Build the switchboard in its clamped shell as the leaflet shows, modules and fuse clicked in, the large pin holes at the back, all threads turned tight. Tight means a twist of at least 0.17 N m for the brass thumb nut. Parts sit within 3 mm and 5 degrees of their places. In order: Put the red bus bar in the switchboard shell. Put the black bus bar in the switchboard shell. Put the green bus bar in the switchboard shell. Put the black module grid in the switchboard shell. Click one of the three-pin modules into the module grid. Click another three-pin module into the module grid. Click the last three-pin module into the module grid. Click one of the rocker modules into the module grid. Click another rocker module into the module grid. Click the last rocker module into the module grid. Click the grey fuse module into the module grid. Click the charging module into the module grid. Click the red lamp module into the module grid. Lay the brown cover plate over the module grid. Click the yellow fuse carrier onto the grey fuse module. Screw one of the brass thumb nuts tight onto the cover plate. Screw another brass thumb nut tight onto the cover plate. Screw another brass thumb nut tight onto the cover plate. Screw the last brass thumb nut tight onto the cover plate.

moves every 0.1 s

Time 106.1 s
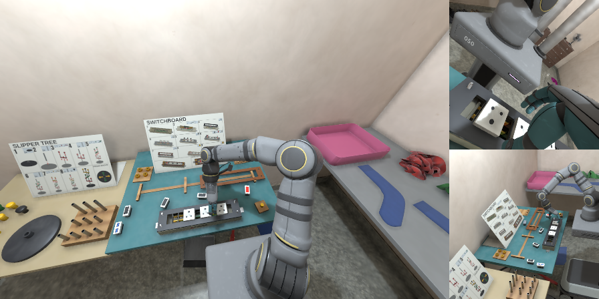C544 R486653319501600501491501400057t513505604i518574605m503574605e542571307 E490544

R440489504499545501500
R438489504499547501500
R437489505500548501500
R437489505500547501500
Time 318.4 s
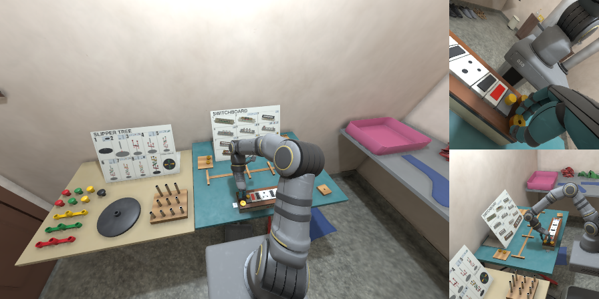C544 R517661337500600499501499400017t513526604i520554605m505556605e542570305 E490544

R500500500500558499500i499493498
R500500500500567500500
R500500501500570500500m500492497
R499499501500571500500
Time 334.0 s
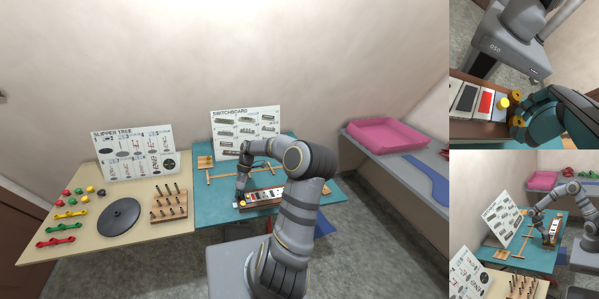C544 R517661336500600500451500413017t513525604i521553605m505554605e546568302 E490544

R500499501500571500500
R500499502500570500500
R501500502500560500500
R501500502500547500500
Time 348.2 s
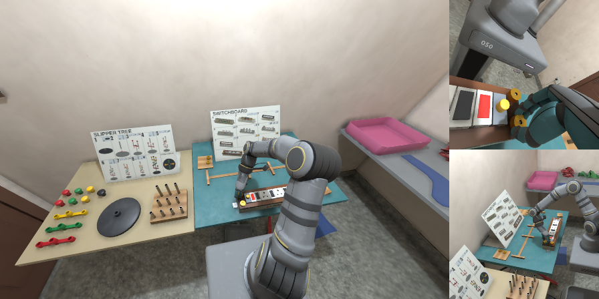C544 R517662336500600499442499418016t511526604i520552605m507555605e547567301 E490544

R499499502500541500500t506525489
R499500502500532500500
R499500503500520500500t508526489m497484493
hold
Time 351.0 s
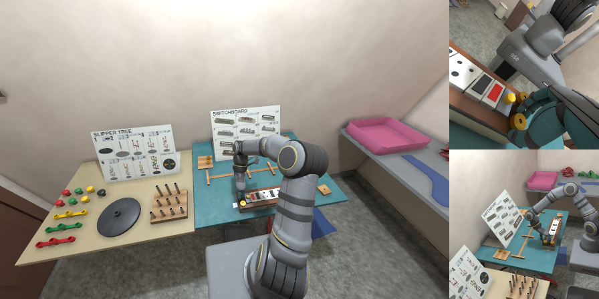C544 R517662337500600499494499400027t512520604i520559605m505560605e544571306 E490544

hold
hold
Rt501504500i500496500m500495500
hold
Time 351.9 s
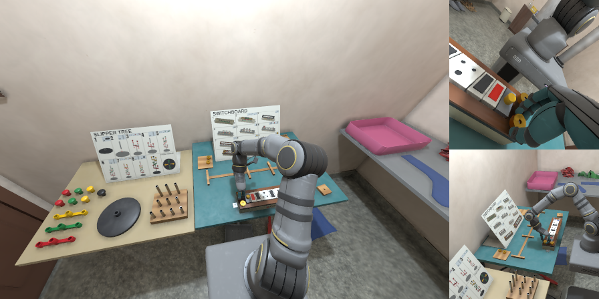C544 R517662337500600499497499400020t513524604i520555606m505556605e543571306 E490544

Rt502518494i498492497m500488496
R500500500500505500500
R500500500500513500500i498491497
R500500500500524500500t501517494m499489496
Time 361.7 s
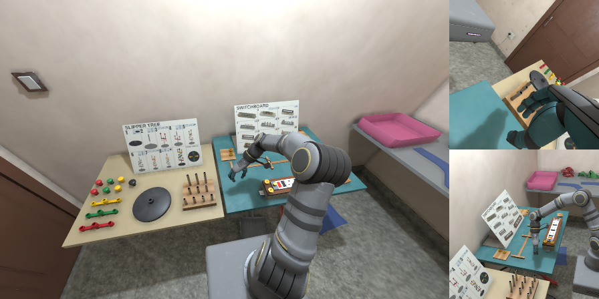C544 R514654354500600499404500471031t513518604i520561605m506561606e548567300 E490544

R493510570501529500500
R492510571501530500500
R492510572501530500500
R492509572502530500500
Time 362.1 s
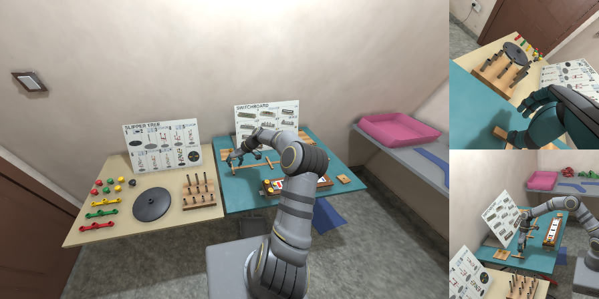C544 R511657378500600498400500505031t513518604i520561605m506561606e547577311 E490544

R492509571502529500500
R492509569502529500500
R493510562501526500500
R494510552501522500500
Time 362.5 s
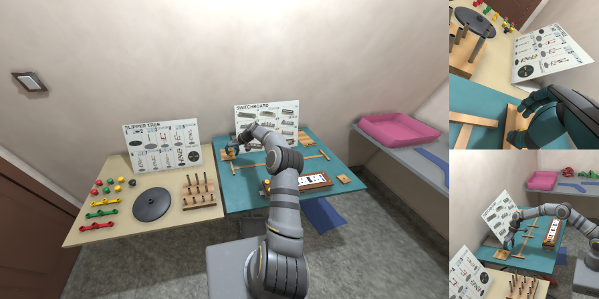C544 R508661401500600499407501537031t513518604i520561605m506561606e541590321 E490544

R496513536501515500500
R498515521502509500500
R500512509
hold
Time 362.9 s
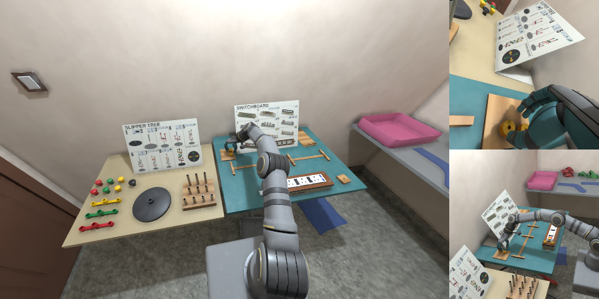C544 R507666411500600500413500550031t513518604i520561605m506561606e537600325 E490544

R500502501
hold
R500500500
hold
R501503500t500501500i500499500m500499500
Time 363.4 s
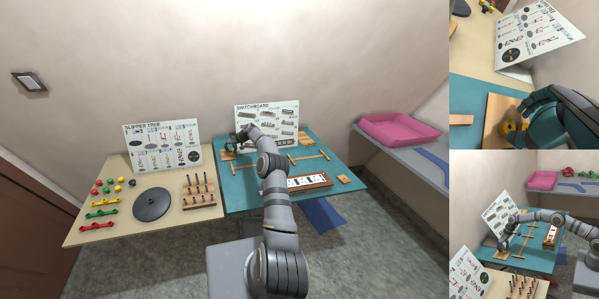C544 R507666411500600500413500550031t513518604i520561605m506561606e537600325 E490544

R501510499
R502515499
R501516499
R501512500t500504500i500495500m500494500
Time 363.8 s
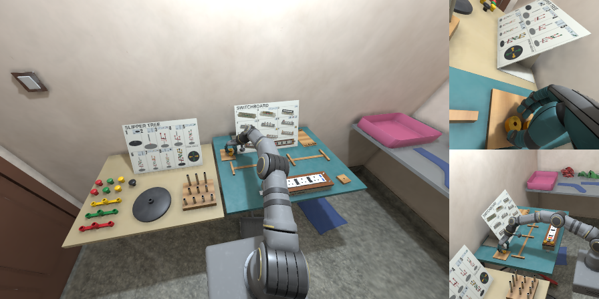C544 R508670411500600500413500550029t513519604i520560605m506560606e538602325 E490544

hold
Rt500504500i500495500m500494500
Rt500504500i500495500m500494499
Rt500499500i500495500m500498499
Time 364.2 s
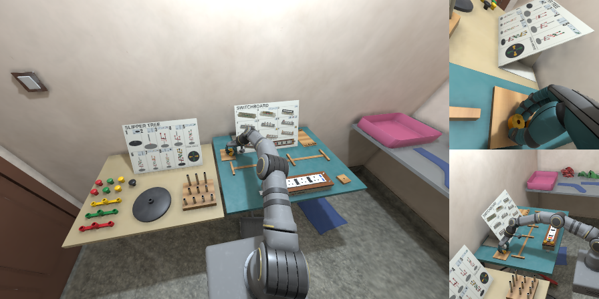C544 R508672411500600500413500550020t513522605i520555606m506554606e538603325 E490544

Rt500501500i500499500
Rt500506499i499498499m499497499
Rt501513497i499497498m499495498
Rt501511497
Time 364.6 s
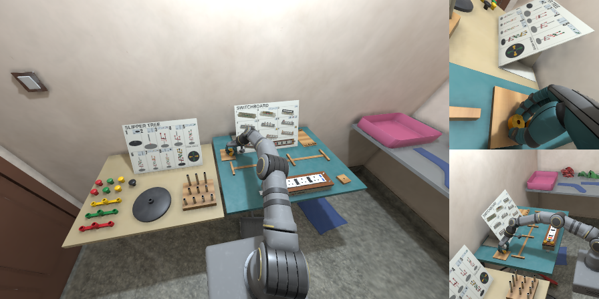C544 R508672411500600500413500550019t513523604i520554605m505553605e538603325 E490544

Ri500495499
R501493499m500494499
R501482499t500510498i499494499
R505471497m500494498
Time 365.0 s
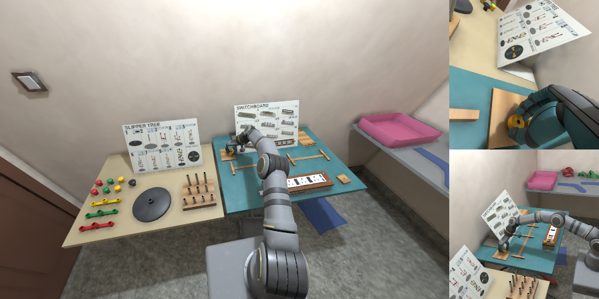C544 R508669410500600500413500550018t513523604i520554605m505553606e538601325 E490544

R512466495500501500500
R522468490499502500500t501511497
R531472486499504500500
R538476482499504500500
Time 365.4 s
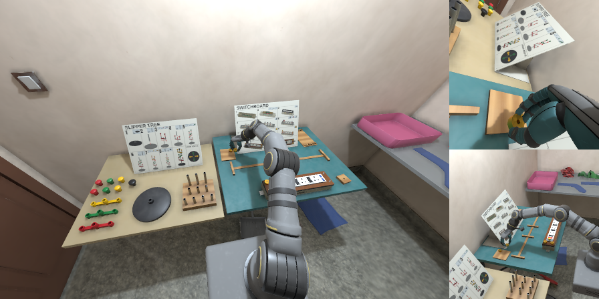C544 R515658407500600500415500552018t513523604i520554605m505552605e541592321 E490544

R541479481500505500500t500513496i499494498
R542480480500505500500t500514496i499493498m500494498
R543481480500505500500
R543481480499505500500t500512497
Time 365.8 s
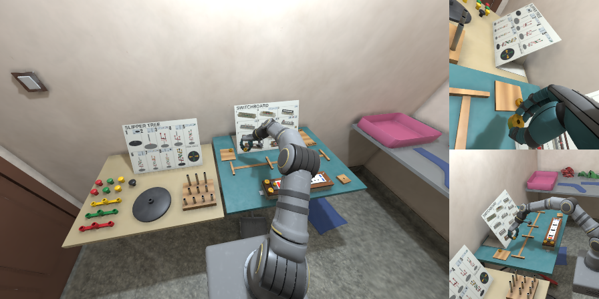C544 R530652401500600500418500557018t513523604i520554605m505553606e548582314 E490544

R543481480499505500500t500509497i499495498m500496498
R543481481500505500500t500509498
R543481480500505500500
R543481480500505500500t501510498i500495499
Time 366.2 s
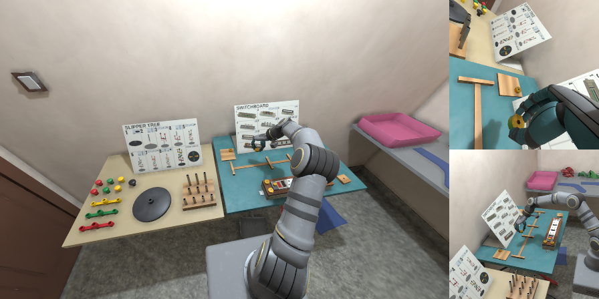C544 R544645394500600500422500562018t512523604i520554605m505553605e554576307 E490544

R542481480499505500500
R542481481499505500500
R542481481499505500500
R543482481500505500500
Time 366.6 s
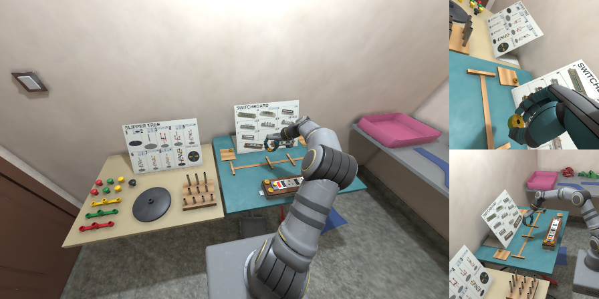C544 R559639388500600500426500567018t513523604i520554605m505553605e557572301 E490544

R543483480500505500500
R544486480500505500500
R544488480500505500500
R545492480500505500500
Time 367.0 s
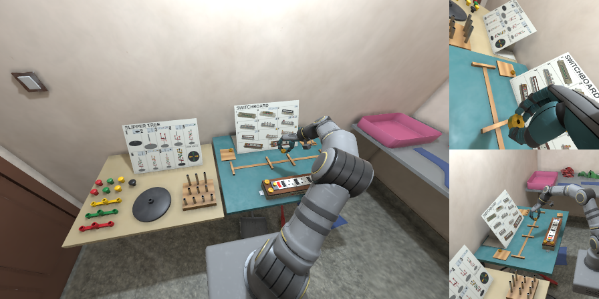C544 R574634381500600500430499571018t513523604i520554605m505553605e560570297 E490544

R546495480500505500500
R546499479499505500500
R546502479499506500500
R547506479499506499500
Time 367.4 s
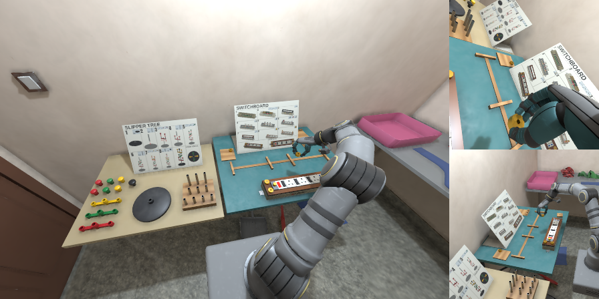C544 R590634374499600500435500576018t513523604i520554605m505553605e565571294 E490544

R548511479500506499500
R552517478500507500500
R556523475500508500500
R560528474500508500500
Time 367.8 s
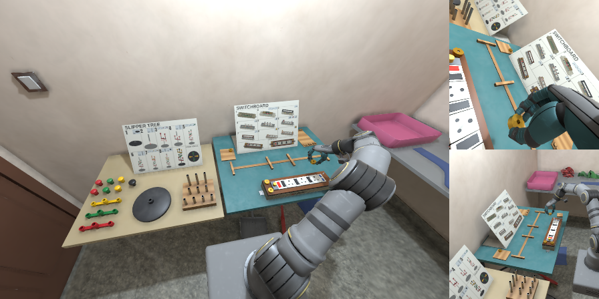C544 R608640366500600500441500581018t513523604i520554605m505553605e572575292 E490544

R562531473500508499500
R558532475500507499500t501511497i498494498
R550532478500507500500t501513496i498493498m500495498
R537530483500505500500t501514496m500494498
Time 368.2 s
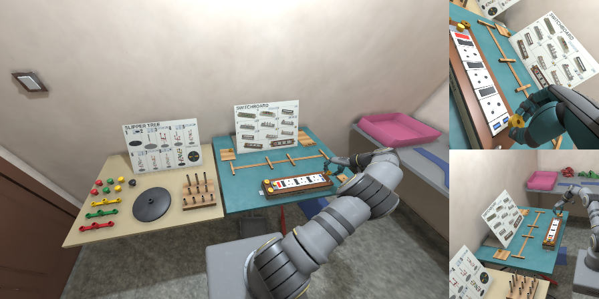C544 R627651358499600500448500585018t513523604i520554605m505553605e581586292 E490544

R522526490
R510519496
R503510500500501499500
hold
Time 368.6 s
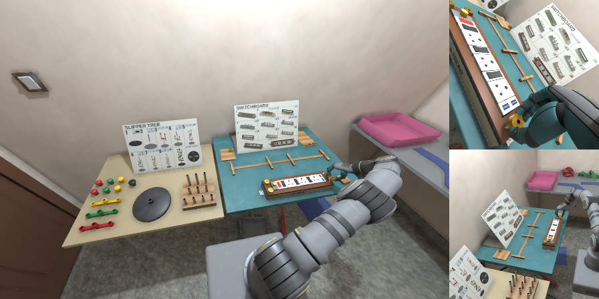C544 R631657356500600500450500586018t513524604i520554605m505553605e585592292 E490544

hold
hold
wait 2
R498499500
hold
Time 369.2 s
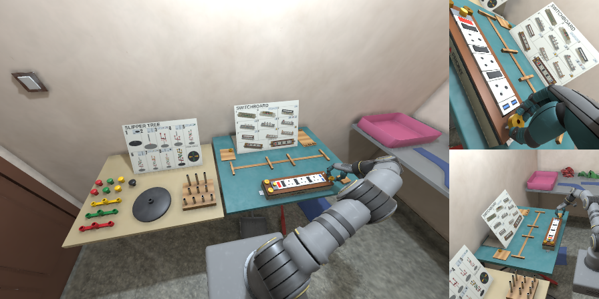C544 R631657356500600500450500587018t513524604i520554605m505553605e585592291 E490544

hold
hold
R500503500
R501505500
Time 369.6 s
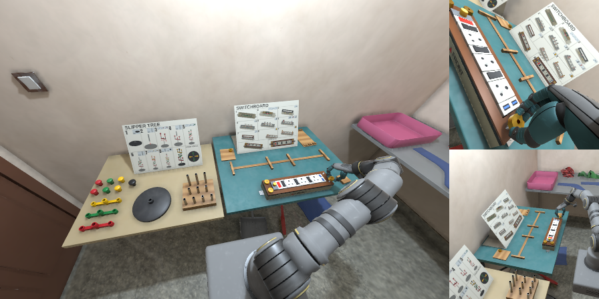C544 R631658356500600500450500587018t513524604i520554605m505553605e585591291 E490544

R501507500
R500506501
hold
hold
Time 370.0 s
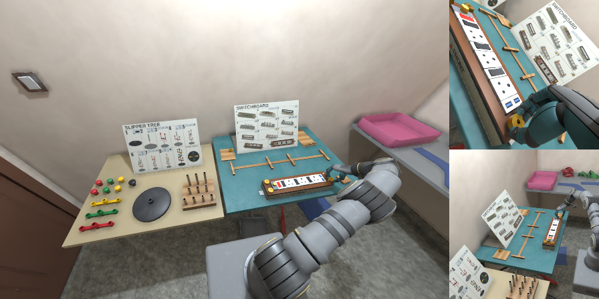C544 R631660356500600500450500587018t513524604i520554605m505553605e585593292 E490544

R500500500
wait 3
R499503500
R499505500500502500500
R499504501500513500500
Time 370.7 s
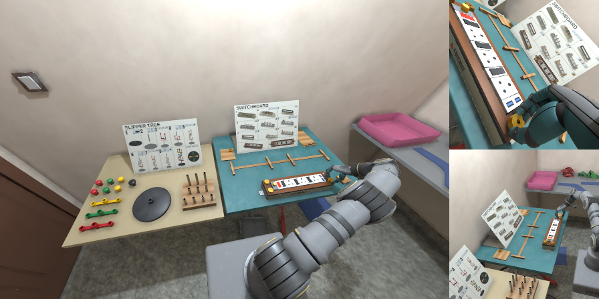C544 R631661356500600500450500587018t513524604i520554605m505553605e585593292 E490544

R500501501500527500500
R499499501500545500500t501511497m500495499
R499500501500558500500t501509497i500495498m500496499
R499500500500567500500t501510497
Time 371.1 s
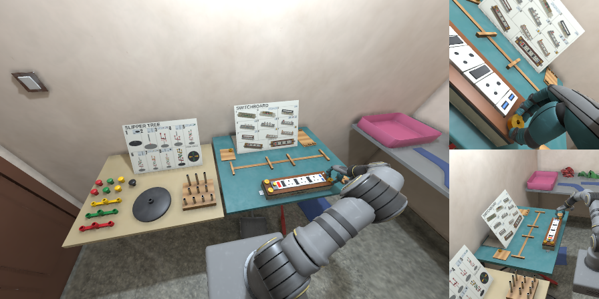C544 R631661356500600500492500600018t512522604i520553605m506552606e579581289 E490544

R499500499500568500500t501513497i499495499
R499500499500561500500t502515496i499495499m500496498
R500500500500548499500m499494498
R500499501500530499500i499493498
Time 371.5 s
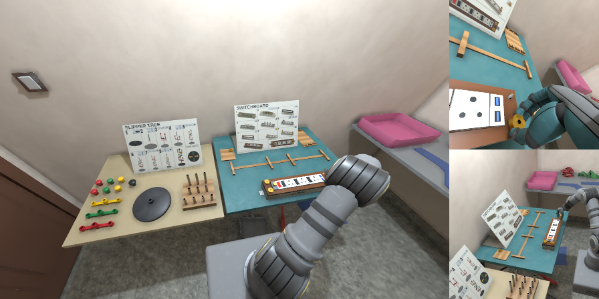C544 R631661356499600500560500580018t511523604i520553605m506554606e566571294 E490544

R500499501500515499500
hold
hold
hold
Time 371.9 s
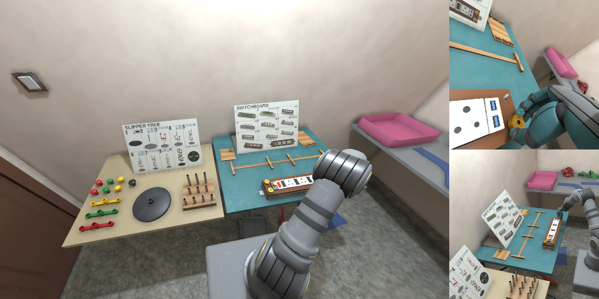C544 R631661356500600500570500572018t511523604i520553605m505553606e562571297 E490544

hold
R499499500500492500500t502507499i499497499m500497499
R499498500500482500500t500501500i500500501m500499500e515500486
R499498500500464500500t500499500i500501500m500501500
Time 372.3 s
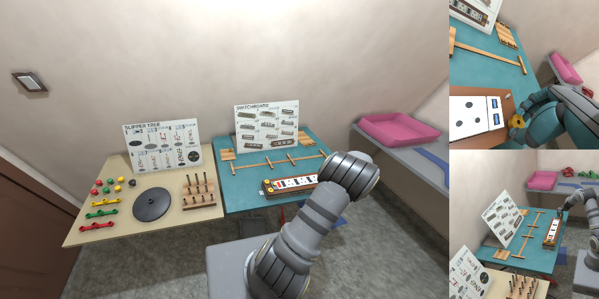C544 R631661356500600500561500580019t512523604i520555606m505554606e564571295 E490544

R499499500500449500500t499498500i500501500m500502500
R500498501500438500500t499497500i500501499m500502500
R500498501501434500500t500497500i500502500m500503500
R500498500501432500500i500503500
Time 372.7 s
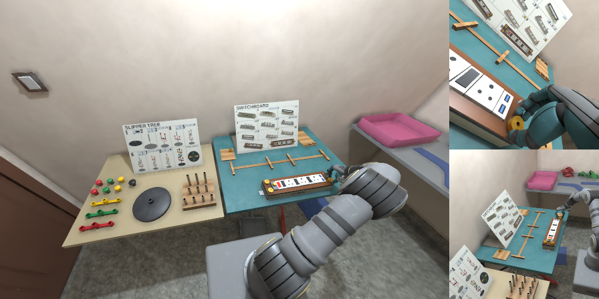C544 R631660357500600500494500600025t511520604i520557606m505557606e577578289 E490544

R501500499501434501500t501502500i500496500m501495499
R501501498500447501500t501502500i500494500m501493499
R500502498500462501500t501501500
R499502498500479500500t501501500i500498500
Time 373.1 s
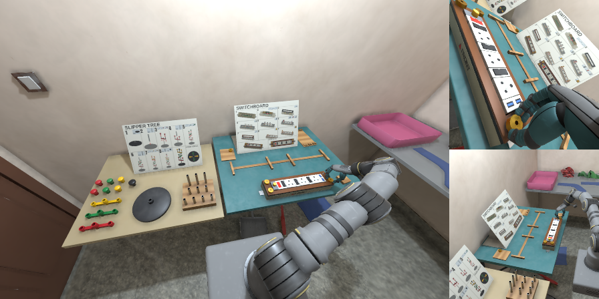C544 R631660356500600501439499579021t513520604i520554606m506553606e586597292 E490544

R499502498499491500500t501507498i499496498m499497498
R499502498499505500500t501514497i499493497m499494497
R500501499499517500500t501517495i498491497m499491496
R500500500499536500500t501516496
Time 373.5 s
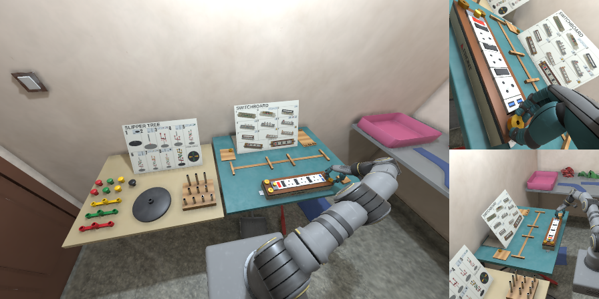C544 R631661356500600501445499583017t512523604i520553605m505552605e586597293 E490544

R499500500499552500500
R499500499500563500500t501512497i499493498m500494497
R499501499500567500500t501515496m500493497
R499501499500568500500i499493498
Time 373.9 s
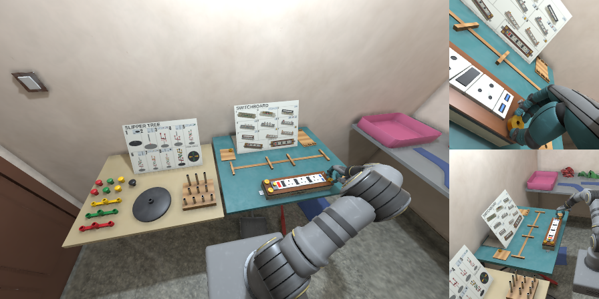C544 R631661356500600500513500599017t511523604i521552605m505552605e578578288 E490544

R499501499499566500500t503516496
R499501499500554500500t504515496
R499500499500539500500
R499500500500522500500
